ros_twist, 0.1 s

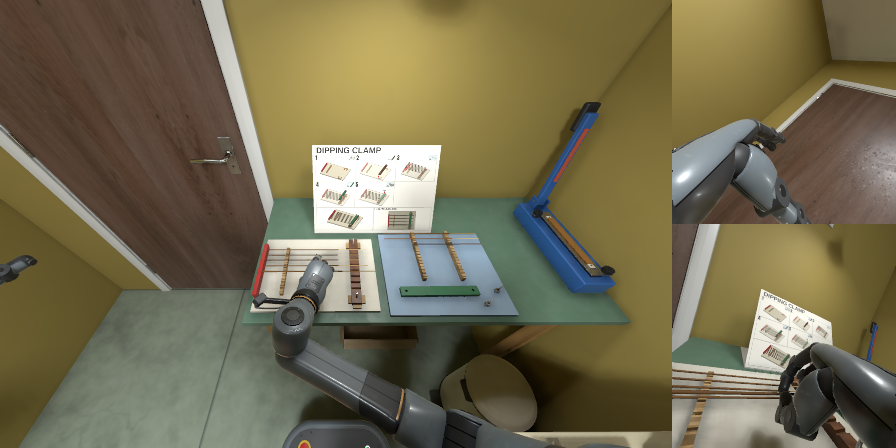R 515 61 71, 57 6 -82, 73 -50 47, 0, tips 17 40 107, 24 52 109, 6 44 68, -13 41 61. L 340 484 393, 99 -10 10, -8 -97 -24, 96, tips 17 13 122, 29 -106 123, 6 -107 125, -18 -107 121. Base. Head 0 46. Camera 156 0 649, 69 0 -73, 0 -100 0

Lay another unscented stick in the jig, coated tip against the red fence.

right_twist: {linear: {x: 0.034, y: 0.013, z: -0.027}, angular: {x: 0.05, y: 0.54, z: 0.00}}
right_gripper: {position: 0.000}
right_thumb: {thumb_x: 0.000, thumb_y: 0.000, thumb_z: 0.000}
right_index: {index_x: 0.000, index_y: 0.000, index_z: 0.000}
right_middle: {middle_x: 0.000, middle_y: 0.000, middle_z: 0.000}
right_ring: {ring_x: 0.000, ring_y: 0.000, ring_z: 0.000}
left_twist: {linear: {x: 0.000, y: 0.000, z: 0.000}, angular: {x: 0.00, y: 0.00, z: 0.00}}
left_gripper: {position: 0.096}
left_thumb: {thumb_x: 0.000, thumb_y: 0.000, thumb_z: 0.000}
left_index: {index_x: 0.000, index_y: 0.000, index_z: 0.000}
left_middle: {middle_x: 0.000, middle_y: 0.000, middle_z: 0.000}
left_ring: {ring_x: 0.000, ring_y: 0.000, ring_z: 0.000}
cmd_vel: {linear: {x: 0.000, y: 0.000}, angular: {z: 0.00}}
head: {pan: 0.00, tilt: 0.00}
